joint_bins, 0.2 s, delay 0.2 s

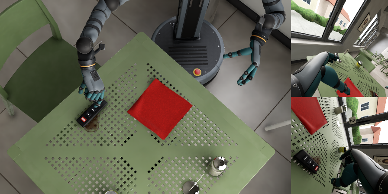R joints 46 61 -14 63 74 -64 -77, 550 -511 927, 42 -43 -80, 71 71 -1, 46, tips 15 5 124, 15 88 125, 6 44 74, -10 40 66, -21 39 60. L joints 26 26 -15 131 33 -67 86, 484 46 1021, 35 -86 -37, -93 -35 -5, 96, tips 15 12 123, 21 -106 124, 4 -106 125, -13 -107 122, -28 -104 102. Torso joints 658. Camera 1123 -352 2541, -33 4 -94, 4 100 2

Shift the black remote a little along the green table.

131 129 126 128 128 126 129 121 128 128 128 128 128 128 128 128 128 128 128 128 128 128 128 132 128 128 129 130 124 129 255 128 128 128 128 128 128 128 128 128 128 128 128 128 128 128 118
